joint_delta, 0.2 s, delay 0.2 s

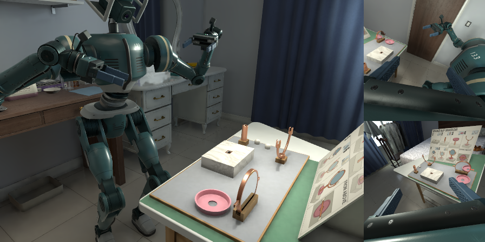R joints 36 66 -17 128 -82 51 -13, 439 -163 289, 51 78 -36, 85 -53 5, 110. L joints -15 58 67 130 -40 84 -19, 261 286 361, 36 -89 -29, -91 -40 11, 110. Torso joints 322. Base. Camera 1161 -489 429, -74 58 -34, 61 79 1

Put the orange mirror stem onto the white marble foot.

R502497497496499502498500 L499503495499498497498500 B508498505
